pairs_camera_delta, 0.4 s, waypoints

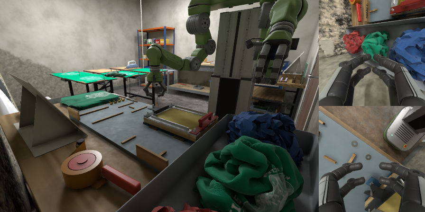R -23 -57 933, 1 94 33, 100 2 -7, 34, tips 18 -26 131, 18 23 130, -18 23 131, -18 -23 131. L 308 -82 447, -42 89 -20, 50 41 76, 3, tips 18 10 147, 18 -9 147, -18 -9 147, -18 9 147. Base. Camera 356, -1 -94 -33

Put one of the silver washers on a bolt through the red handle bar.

R: position x=-14 y=+41 z=+45 rotation rx=+0.4 ry=-8.3 rz=-2.6 grip=-3 thumb thumb_x=+0 thumb_y=+3 thumb_z=-1 index index_x=+0 index_y=+0 index_z=+0 middle middle_x=+0 middle_y=+1 middle_z=+0 ring ring_x=+0 ring_y=-1 ring_z=+0 | L: position x=+0 y=+0 z=+0 grip=+1 thumb thumb_x=+0 thumb_y=+0 thumb_z=-1 index index_x=+0 index_y=+0 index_z=+0 middle middle_x=+0 middle_y=+0 middle_z=+0 ring ring_x=+0 ring_y=+1 ring_z=+0 | base forward=+0 left=+0 turn_left=+0.0
